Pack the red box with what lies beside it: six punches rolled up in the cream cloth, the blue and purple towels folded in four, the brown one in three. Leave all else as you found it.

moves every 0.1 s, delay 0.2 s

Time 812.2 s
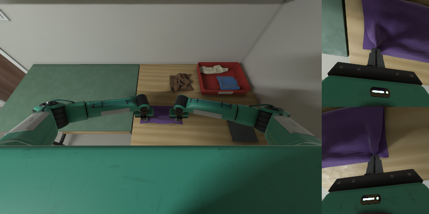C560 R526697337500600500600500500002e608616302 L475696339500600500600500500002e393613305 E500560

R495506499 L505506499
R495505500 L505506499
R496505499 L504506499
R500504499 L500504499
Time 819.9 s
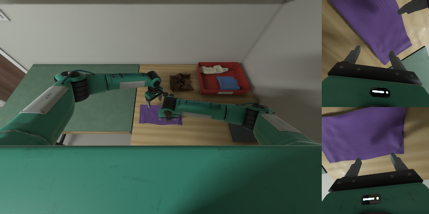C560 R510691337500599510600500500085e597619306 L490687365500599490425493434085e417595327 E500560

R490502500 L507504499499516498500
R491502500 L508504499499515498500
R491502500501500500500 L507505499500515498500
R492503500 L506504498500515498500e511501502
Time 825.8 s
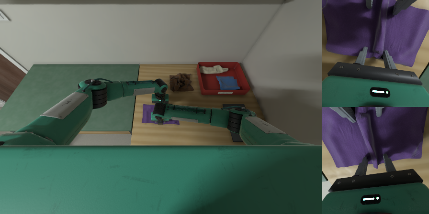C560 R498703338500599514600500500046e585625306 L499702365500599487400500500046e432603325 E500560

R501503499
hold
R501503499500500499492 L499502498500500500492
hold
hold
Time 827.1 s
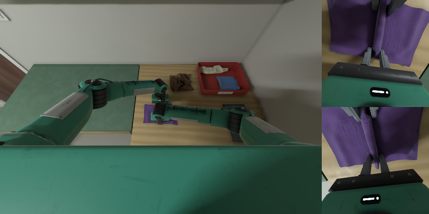C560 R498703338500599514600500500024e585625306 L499703365500599486400500500023e432604325 E500560

R501504499 L499503499500500500500
R501504499500500500495 L499503499500500500492
hold
hold
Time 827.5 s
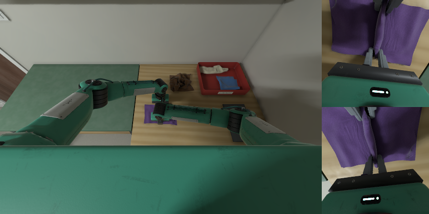C560 R498703338500599514600500500014e585625306 L499703365500599487400500500016e432604325 E500560

R500503499
R500503499500500499495
hold
R501504498
hold
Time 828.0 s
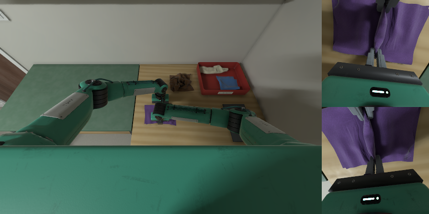C560 R498703338500599514600500500004e584625306 L499703365500599487400500500008e432604325 E500560

hold
hold
hold
R501503498
hold
R501504499
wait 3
R501503498
hold
hold
R501504499
hold
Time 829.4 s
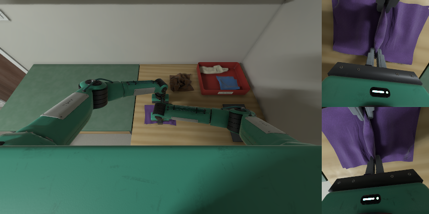C560 R498703338500599514600500500004e585625306 L499703365500599487400500500008e432604325 E500560

hold
hold
hold
hold
hold
R501503498
hold
R501504499
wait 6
R501503498
hold
R501504499
hold
hold
hold
hold
R501503498
hold
R501504499
hold
hold
hold
hold
R501503498
hold
hold
R501504499
hold
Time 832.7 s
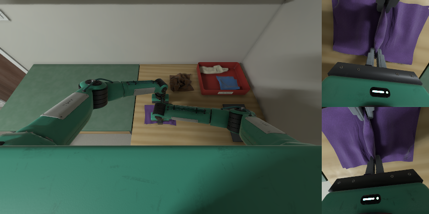C560 R498703338500599514600500500004e585625306 L499703365500599486400500500008e432604325 E500560

hold
hold
R501503498
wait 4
R501502499 L499502499
L499501499
R501500498 L499500499
R501499498 L499499499
R500498499 L499497499
R500496499 L500496499500500500495
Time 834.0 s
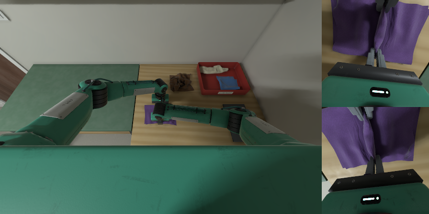C560 R499703338500599514600500500004e585625305 L499702365500599486400500500007e432603325 E500560

L500496499
hold
hold
hold
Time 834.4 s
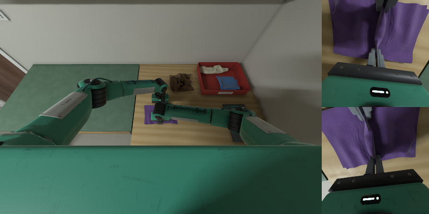C560 R499702337500599514600500500004e585625305 L499701364500599486400500500004e431603325 E500560

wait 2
R500494499 L500495499
R500489499 L500490499
R500486499 L500486499
R500486499 L500486498
R500485500 L500485499
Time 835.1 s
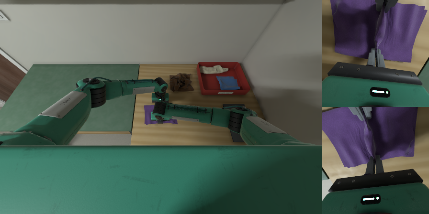C560 R499700337500599514600500500004e586624306 L499699364500599486400500500004e430602325 E500560

R500485500 L500485500
R500485500 L500485500
R500485500 L500485500
R500484500 L500484500
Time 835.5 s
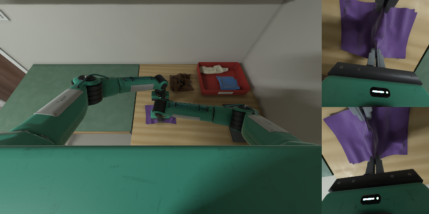C560 R499694338500599514600500500004e587623307 L499693364500599486400500500004e428599326 E500560

R500484500e502493506 L500483500
R500484501e502492507 L500483500
R500483502 L500484501
R501483502500499500500 L500484501500498500500e498490504
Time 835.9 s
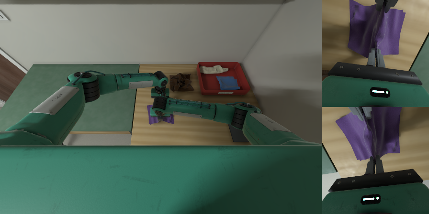C560 R499689338500599514600500500004e588620308 L499688365500599486400499500004e426596328 E500560

R502483502500496500500 L499483502501496499500
R504483502501492499500 L497483502501492498500
R507484503501489498500 L495483502501489498500
R507484504501487497500 L495483503501487498500
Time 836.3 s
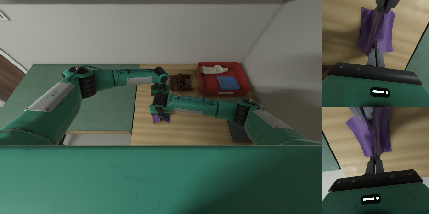C560 R499681339500599514600500503004e589617311 L499680366500599487400500497004e423592329 E500560

R507484506501486497500 L495484503501486498500
R507484506501486498500 L496484503501486498500
R508484507501486498500 L495484503501486498500
R509484508501486498500 L496484504501486498500
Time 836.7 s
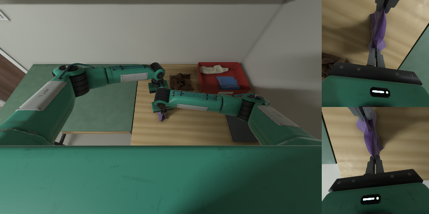C560 R502674341501599515598496521004e592612314 L497673367506599489402503479004e417589329 E500560

R509484509501486498500e509481509 L496485505502486497500
R509485510502485498500 L497485505502485498500
R509485511502485498500 L497485505502485498500
R509486512502486498500 L498486506502486498500
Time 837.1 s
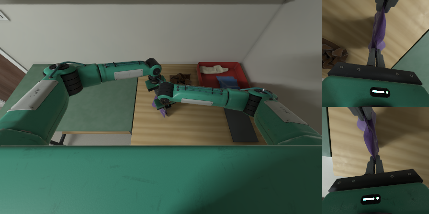C560 R506668345500599517591493540004e596606317 L495667369511599492409507460004e411587328 E500560

R509486513502486498500 L498487506502486498500e493493500
R509487515502485498500 L498487507502485499500
R510487516502485498500 L499487508502485499500
R511488517502485499500 L500488509502485498500
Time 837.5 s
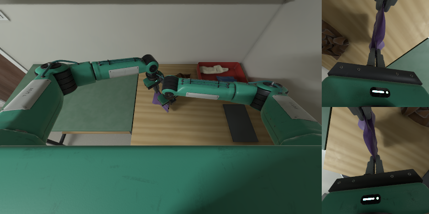C560 R510662351499598520580489559004e600599319 L494661372515599498420511441004e407585328 E500560

R510488518503486499500 L501489509503485498500
R510489519503486499500 L501489509503485499500
R511489520503486499500 L502489510503486499500
R511490521502486499500 L503490511502486499500
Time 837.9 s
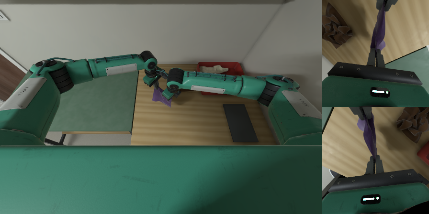C560 R514657359496597523565486574004e605593320 L494657376517598505435515426004e405583328 E500560

R511491523502486499500 L503491512502486500500
R511491524503486499500e505486503 L503491513503486500500
R510491524503486499500 L504492513503486500500
R510492525503486500500 L505492514503486500500
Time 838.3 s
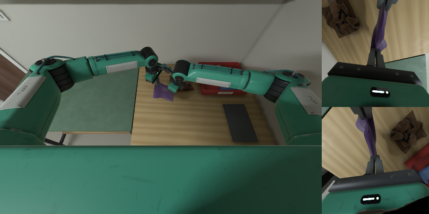C560 R518653368492597524548482586004e608588321 L496652381517598511452518414004e407582329 E500560

R510493525502487500500 L506492514503486500500
R511493526502487500500 L507493515503487500500
R511493527503487500500 L507494516503487500500
R511494527503488500500 L507495516502487500500e518496505
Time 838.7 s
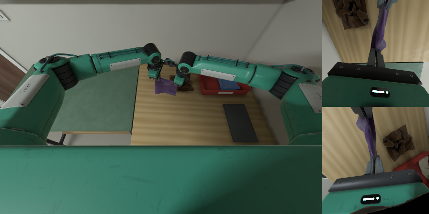C560 R523650379487596526530479593004e610583321 L498649387514597518470522407004e410581330 E500560

R510494527503488500500 L508495516502488500500
R510495527502488500500 L508495517503488500500
R510496527502488500500 L508496517503488500500
R510496527503489500500 L508496517502489501500
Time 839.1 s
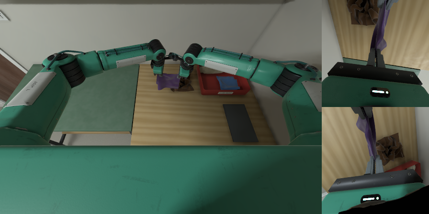C560 R527648391482595526512475596004e610581322 L501648395510597523488524404004e417580332 E500560

R510496527503489500500 L508497517502489501500
R510497527502490500500e488498507 L509497517502489501500
R509497526502490501500e486498508 L509497517502490501500
R509497525502491501500 L509497517502490501500
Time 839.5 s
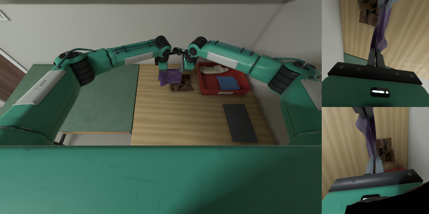C560 R531647404477594526496473596004e608580323 L505646403506596528504527404004e426579334 E500560

R508497524502491500500 L509497517502491501500
R508498523502491500500 L508498516502491501500
R507498521502493500500 L507498514502492500500
R504498512501496500500 L504499508
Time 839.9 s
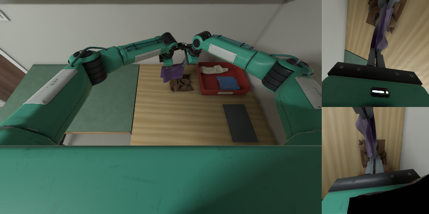C560 R535647415473593524483470594004e603579326 L510646410500595530517530406004e438579334 E500560

R501498503 L500499502501498500500
hold
R499498498
hold
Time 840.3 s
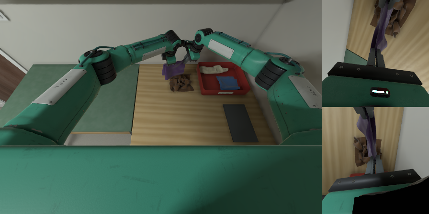C560 R537647421470593523477469592004e598580327 L512646415498595532524531408004e445578334 E500560

hold
hold
hold
hold
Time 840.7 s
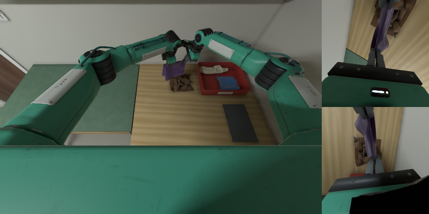C560 R537647421471593524477469592004e598580327 L512646415498595532524531408004e445578334 E500560

hold
hold
hold
hold
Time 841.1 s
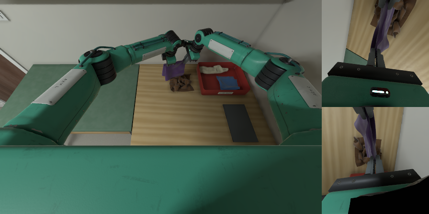C560 R537647421471593524477469592004e599580327 L512646415498595532524531408004e445578334 E500560

hold
hold
hold
hold
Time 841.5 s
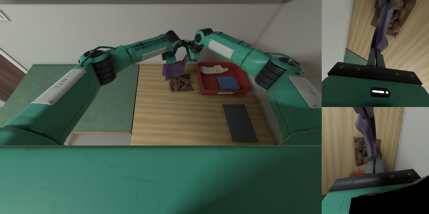C560 R537647421471593524477469592004e598580327 L512646415498595532524531408004e445578334 E500560

hold
hold
hold
B505497495
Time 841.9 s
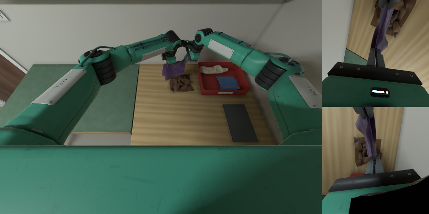C560 R537647421471593524477469592004e599580327 L512646415498595532524531408004e445578334 E500560

B514490485
B524482474
B533475465
B539470458
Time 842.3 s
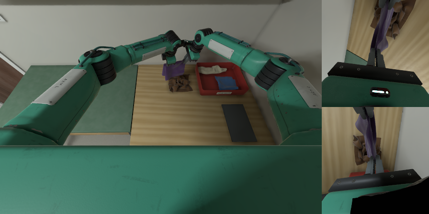C560 R538646422471593524477469592004e600580329 L513645416498595532524532408004e447578336 E500560

L502500500500500501500 B542468455
B541469455
B538471458
B532475464
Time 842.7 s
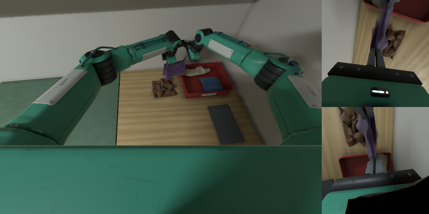C560 R537648421471593523477469592004e598580327 L512646415498595531524531408004e446578333 E500560

B525481473
L497498497 B515489484
hold
hold
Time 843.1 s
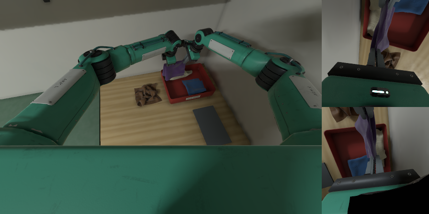C560 R537647421470593524477469592004e600580327 L512646414497595532523531408004e446578335 E500560

hold
hold
hold
hold
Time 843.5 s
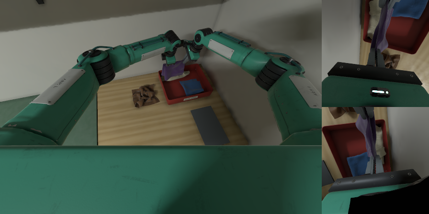C560 R537646421471593524476469592004e599580328 L512645415498595532524532408004e445578335 E500560

hold
hold
hold
hold
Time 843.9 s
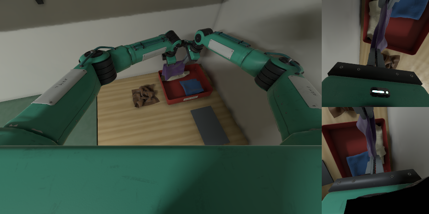C560 R537647421470593523477469592004e598580327 L512646415498595532523531408004e445578333 E500560

hold
hold
R499499498
hold
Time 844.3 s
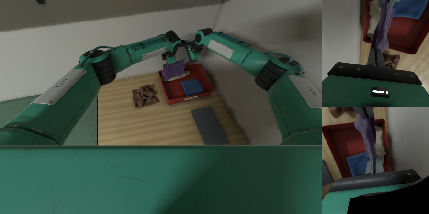C560 R537647421471593524476469592004e599580327 L512646415498595532523531408004e445578334 E500560

R499498498
hold
hold
hold
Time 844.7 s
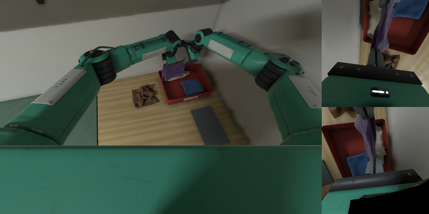C560 R537647421471593524477469592004e599580327 L512646415498595532524531408004e445578334 E500560

hold
hold
hold
hold
